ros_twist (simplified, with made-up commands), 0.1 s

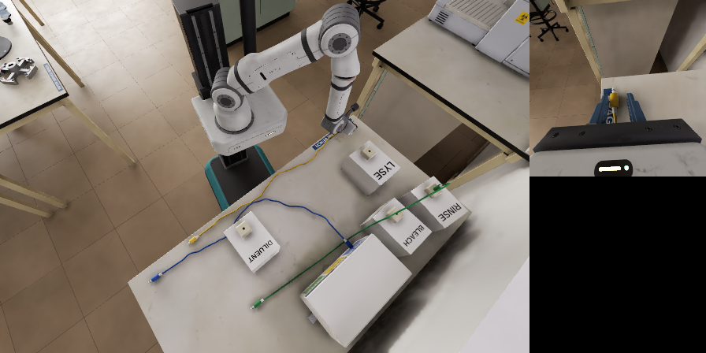R 251 500 23, -15 76 -64, 98 20 1, 32. Base. Camera 689 -173 927, -38 19 -91, 45 89 0

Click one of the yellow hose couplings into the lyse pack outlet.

twist: {linear: {x: 0.016, y: 0.006, z: -0.008}, angular: {x: 0.00, y: 0.00, z: 0.00}}
gripper: {position: 0.032}
cmd_vel: {linear: {x: 0.000, y: 0.000}, angular: {z: 0.00}}
